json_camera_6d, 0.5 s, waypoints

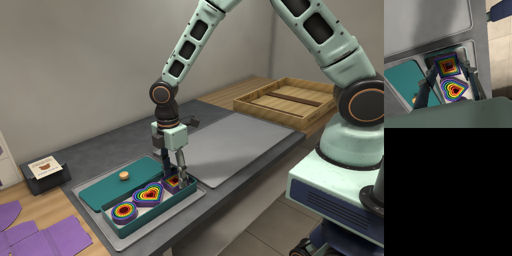R -53 152 795, 7 89 44, 66 29 -69, 63. Base. Camera 535, -6 -89 -44
{"arm": {"position": [-0.053, 0.152, 0.795], "rotation": [0.747, -0.340, 0.571, 0.661, 0.292, -0.691], "gripper": 0.063}, "base": [0.000, 0.000, 0.000]}

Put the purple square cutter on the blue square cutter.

{"arm": {"position": [-0.053, 0.158, 0.798], "rotation": [0.747, -0.339, 0.571, 0.661, 0.294, -0.690], "gripper": 0.053}, "base": [0.000, 0.000, 0.000]}
